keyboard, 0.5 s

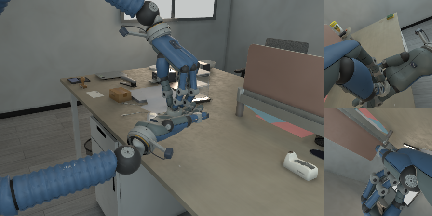R 76 274 903, 29 -83 47, 43 55 71, 45, tips 92 165 119, 46 229 155, 8 244 162, -31 232 156. L 50 342 925, 0 100 -2, -80 1 60, 6, tips 27 -60 197, 42 -89 200, 10 -93 200, -19 -68 90. Camera 625, 1 37 93, 100 -2 0

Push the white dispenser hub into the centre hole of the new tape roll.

R> d1 r2 i1 x1 ring -1 4 -6 L> a1 f4 x6
